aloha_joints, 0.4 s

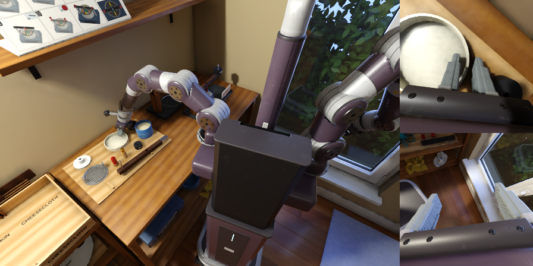R joints 58 -6 25 137 65 49 -2, 297 -279 252, 56 38 -73, 80 -46 38, 94. L joints 84 53 29 62 -36 15 -127, 86 757 33, -10 42 -90, 97 25 0, 24. Torso joints 729. Base. Camera -496 14 848, 65 27 -71, 37 -93 -2
[1.467, 0.929, 0.508, 1.077, -0.628, 0.253, -2.208, 0.26, 1.008, -0.097, 0.429, 2.398, 1.140, 0.848, -0.032, 1.00, 0.729, 0.000, 0.000, 0.000]

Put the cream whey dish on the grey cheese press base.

[1.468, 0.934, 0.505, 1.075, -0.626, 0.253, -2.212, 0.00, 1.008, -0.098, 0.429, 2.399, 1.140, 0.848, -0.032, 1.00, 0.729, 0.000, 0.000, -0.001]
